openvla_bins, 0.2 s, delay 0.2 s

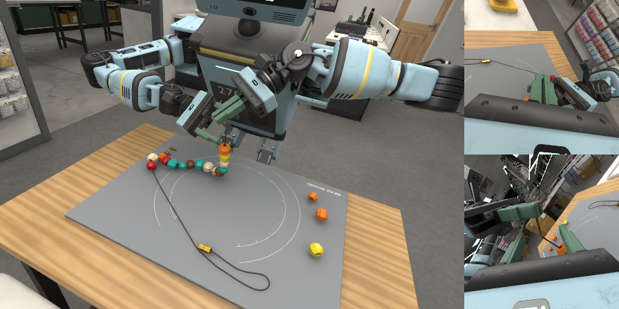R -17 -66 618, 75 43 -50, -57 81 -16, 68. L -30 -86 575, -82 57 6, -46 -72 52, 4. Base. Camera 475, 11 -82 -56

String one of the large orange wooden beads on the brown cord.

128 128 128 128 128 128 65 128 128 128 128 128 128 3 128 128 128
